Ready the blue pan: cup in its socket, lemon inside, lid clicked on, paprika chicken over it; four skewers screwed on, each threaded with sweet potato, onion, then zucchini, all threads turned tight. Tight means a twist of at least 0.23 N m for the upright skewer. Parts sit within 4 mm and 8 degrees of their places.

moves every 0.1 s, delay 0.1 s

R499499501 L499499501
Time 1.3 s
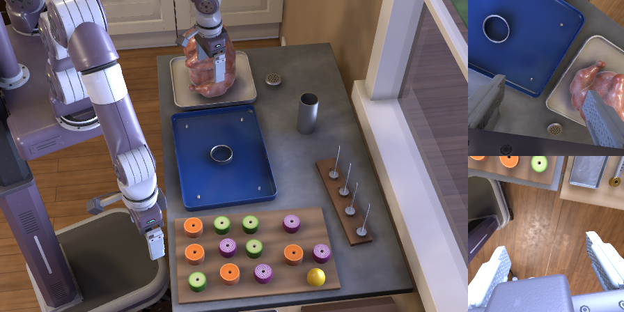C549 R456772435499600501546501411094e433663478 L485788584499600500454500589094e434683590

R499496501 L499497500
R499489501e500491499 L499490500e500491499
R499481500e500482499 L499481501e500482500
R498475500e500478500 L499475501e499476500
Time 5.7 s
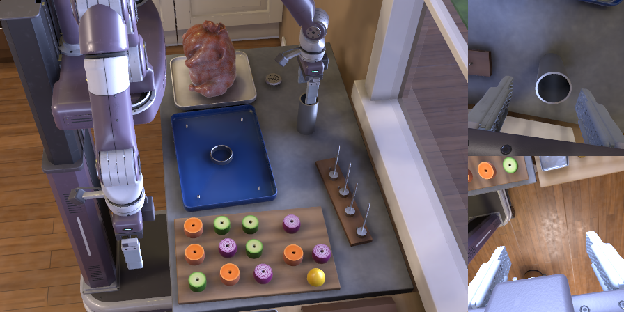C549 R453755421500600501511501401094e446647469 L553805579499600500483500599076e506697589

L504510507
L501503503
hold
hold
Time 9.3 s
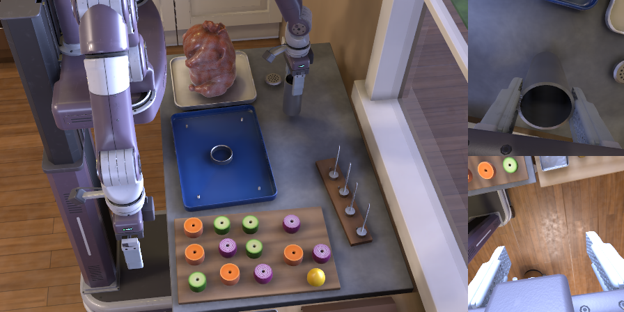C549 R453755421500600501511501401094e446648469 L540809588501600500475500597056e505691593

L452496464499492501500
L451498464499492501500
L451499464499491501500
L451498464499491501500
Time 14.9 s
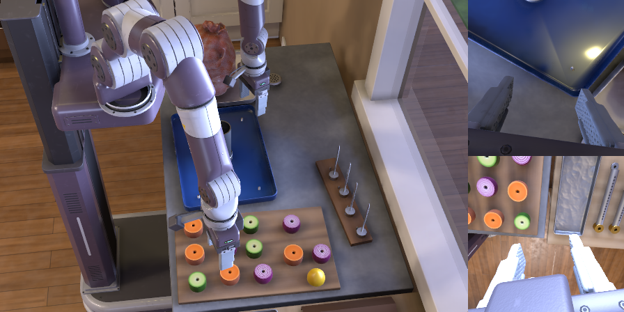C549 R499788435498600501542501409056e479669461 L517818583499600499449500586076e502692587

R548532515499488498500 L526518553
R548532515499488499500 L523518555501499499500
R548532515500488499500 L521517557
R548532515500489498500 L518516557
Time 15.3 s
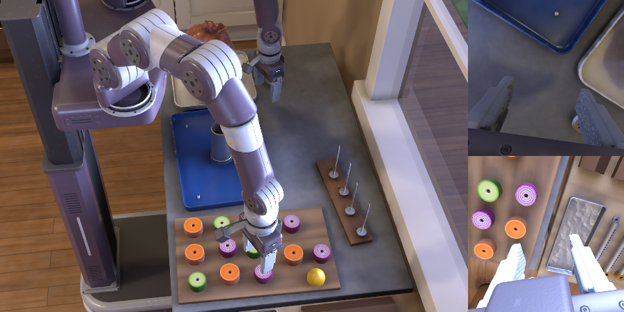C549 R519803441499600500557501418056e494684464 L528825605500600499448500586076e506701606

R548533515500489498500 L513516557
R548533515500490499500 L508517553
R546533515500491499500 L505516546501499500500
R541531513500492498500 L502512533
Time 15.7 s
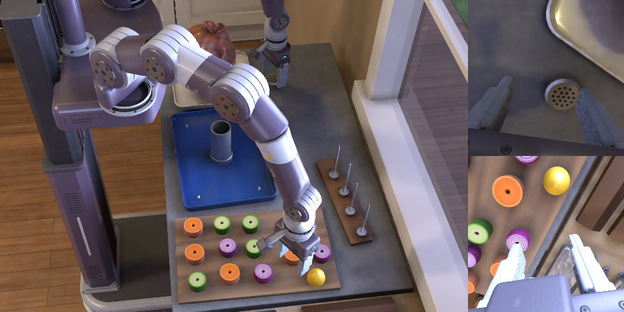C549 R540818447499600500568501427056e506703469 L533833627499600499448500585076e506711621

R534527510500494498500 L500508521
R524520507500496499500 L499504510
R515513505499497499500
R507506502
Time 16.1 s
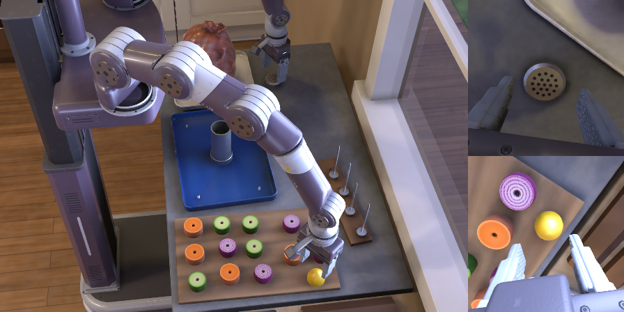C549 R551827450499600500573501432056e510718473 L533835633500600500448500585076e505714625

hold
R500498500500500499500
hold
R499501500
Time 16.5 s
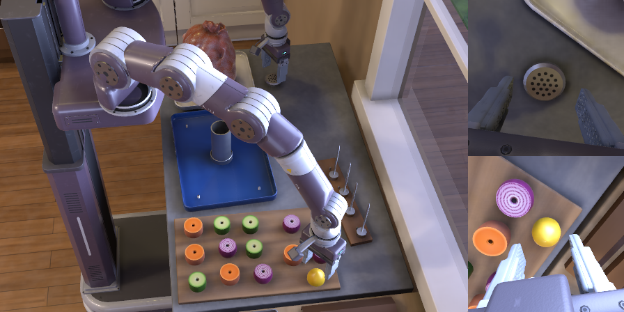C549 R551828450500600500574500432056e510718473 L533835633500600500448500585076e505714625

R498509500
R498515499500500499500
R498517500
R499515500 L499499500
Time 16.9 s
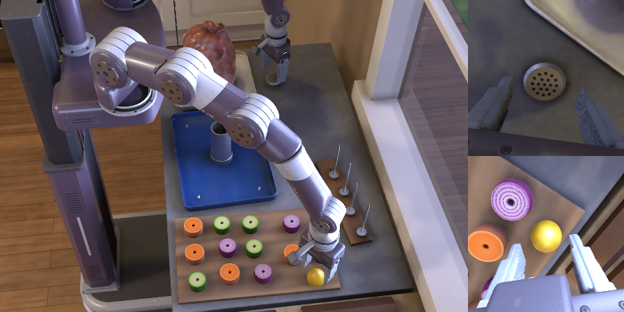C549 R551833450500600500574500432056e509724473 L533835633500600500448500585076e505714625

R499513501
R499510501
hold
hold
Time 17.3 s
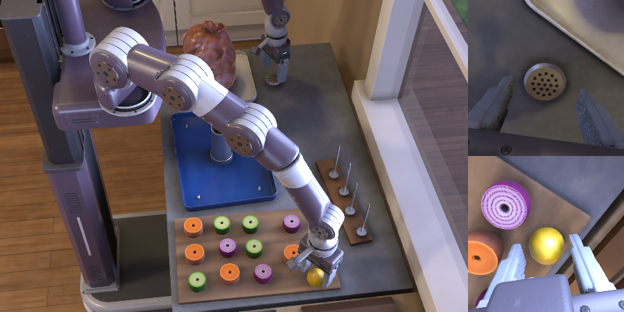C549 R551838450500600500574500432056e509730473 L533835632500600500448500585076e505714625

hold
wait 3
R498498501
hold
hold
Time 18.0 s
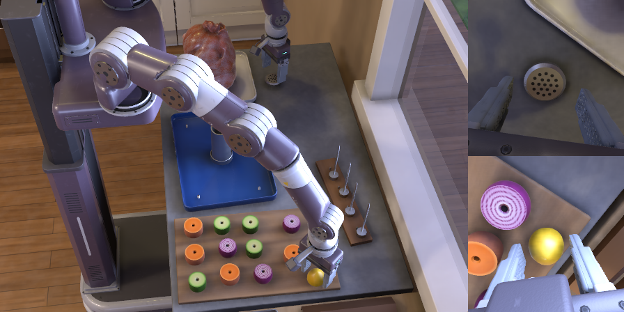C549 R551838450501600500574500432056e509729473 L533835632500600500448500585076e505714625

R499498500500500500497
hold
R499498500500500500497
hold
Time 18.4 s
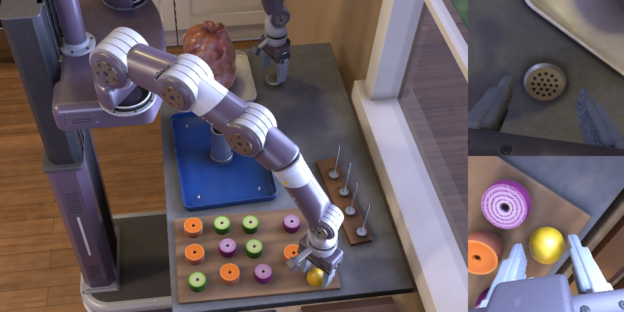C549 R551838450500600500574500432050e509729473 L533835632500600500448500585076e505714625

R499499501500500500497
R499499501
R499499501500500500497
hold
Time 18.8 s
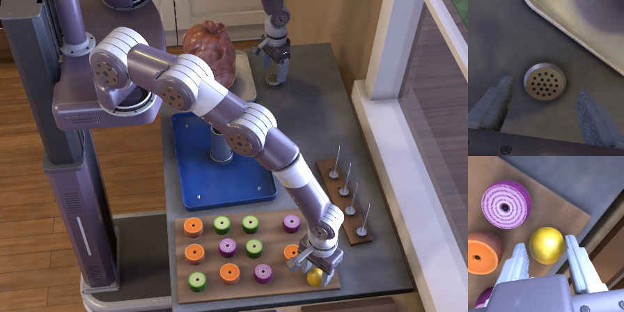C549 R551838450500600500574500432044e509729473 L533835632500600500448500585076e505714625

R499498501500500500497
hold
R499499500500500500497
hold
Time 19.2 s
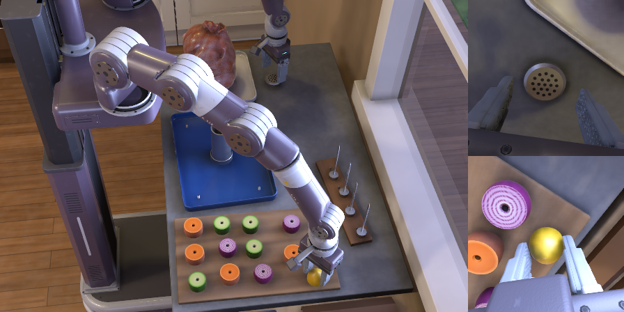C549 R551838450500600500574500432039e509729473 L533835632500600500448500585076e505714625

R498499501500500499497
R498499501
R498499501500500500500
R499487500
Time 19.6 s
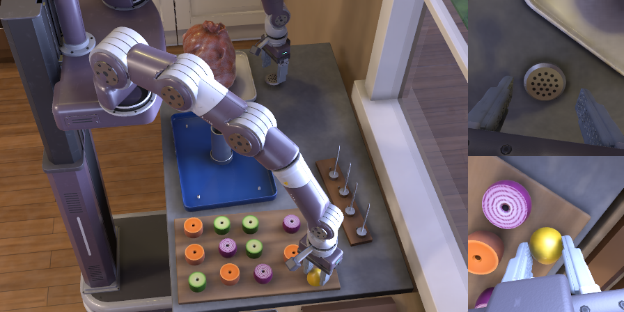C549 R551838450501600500574500432038e509729473 L533835632500600500448500585076e505714625

R499471501
R494456509500499500500
R487448520500498501500
R480449533501498501500
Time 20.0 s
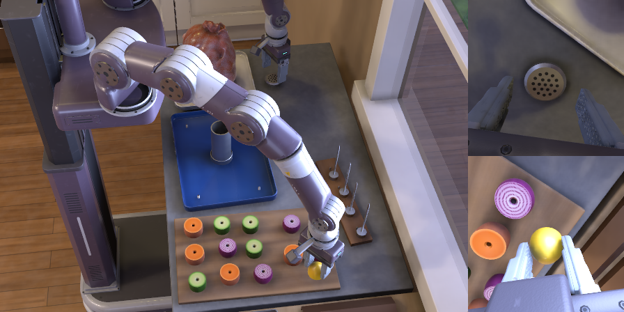C549 R550825452501600500574499433038e510709474 L533835632500600500448500585076e505714625

R474456544501497501500
R470465550500497501500
R469472552500497501500
R468478555501496501500
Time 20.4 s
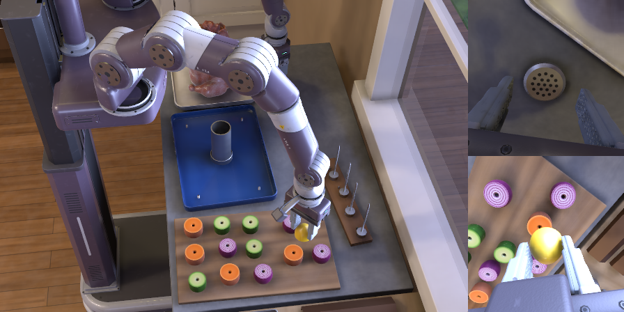C549 R539808471501600500577499436038e507686485 L533835633500600500448500585076e505714625

R467482556501496501500
R466486557501496501500
R465489558501496501500
R465492557501496501500
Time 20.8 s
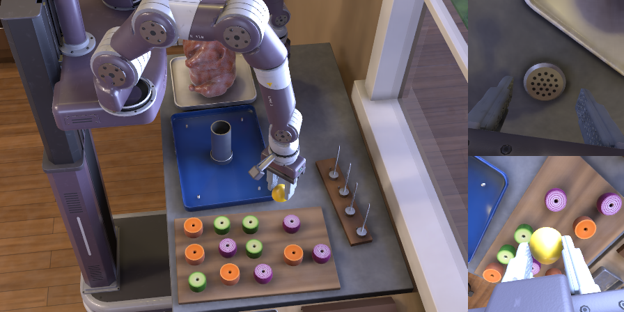C549 R526801494500600500580500440038e503675501 L533835633500600500448500585076e505714625

R465494558501496500500
R465497558501496500500
R465499558501496501500
R466502558501497501500
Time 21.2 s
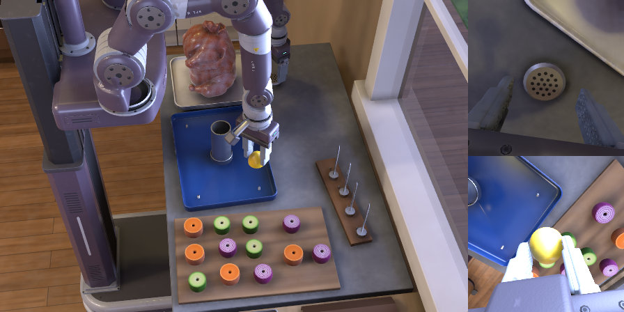C549 R511799518501600500584499445038e499672520 L533835633500600500448500585076e505714625

R467504558501497501500
R469506555501497501497
R472507551
R478507540501498500500
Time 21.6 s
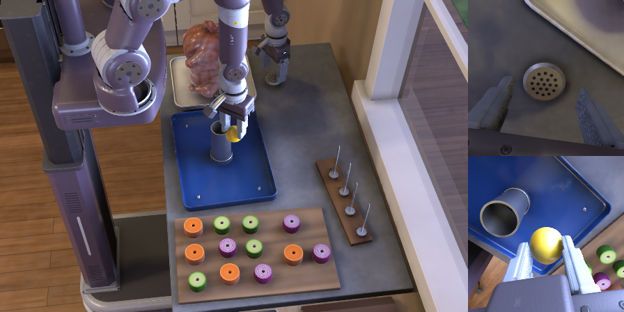C549 R498802541500600500586500449038e489675540 L533835633500600500448500585076e505714625

R484506528
R491503516
R497500507
hold
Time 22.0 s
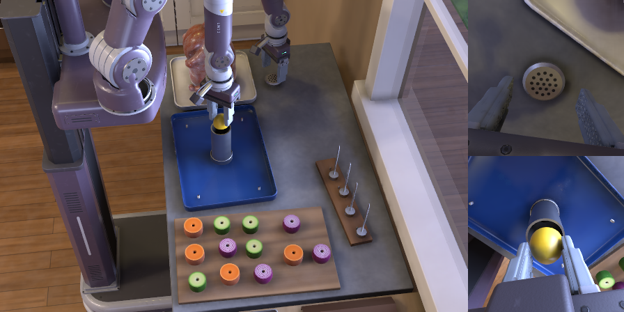C549 R492804552500600500587499450038e485677546 L533835633500600500448500585076e505714625

hold
hold
hold
hold
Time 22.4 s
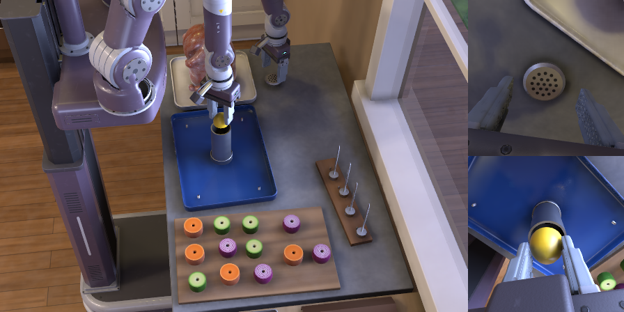C549 R492804552500600500587500450038e484677546 L533835633500600500448500585076e505714625

R499500498
hold
hold
hold
R499506499
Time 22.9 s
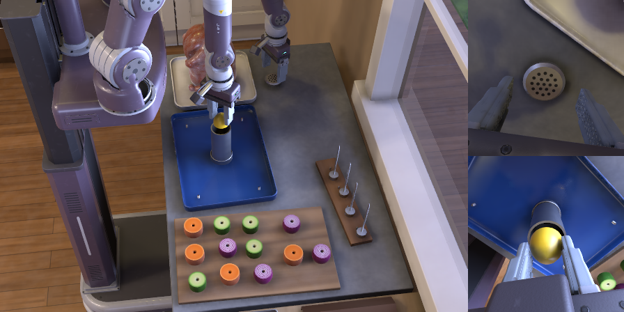C549 R492804552500600500587500450038e484677545 L533835633500600500448500585076e505714625

R498513498
R498513498
R499510499
R499507499
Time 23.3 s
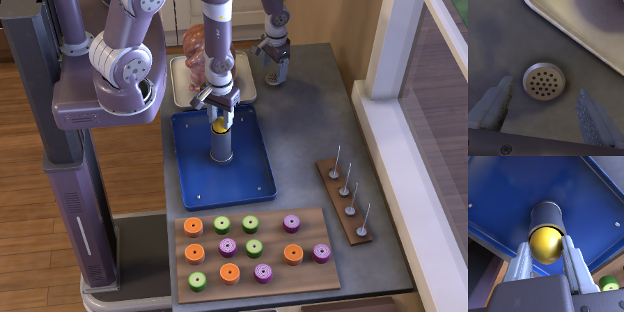C549 R492809551500600500587500450038e484683545 L533835633500600500448500585076e505714625

R499506499
hold
hold
hold
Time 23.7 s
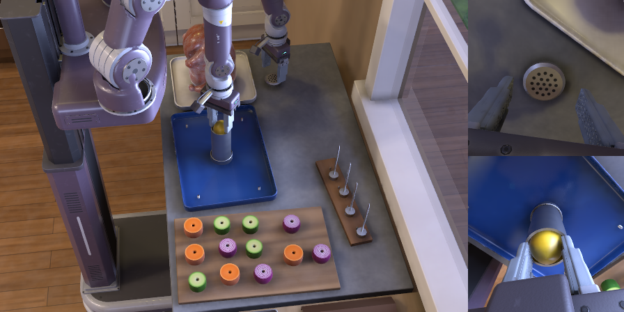C549 R492811551500600500587500450038e484684545 L533835633500600500448500585076e505714625

R499499499500500500514
hold
hold
hold
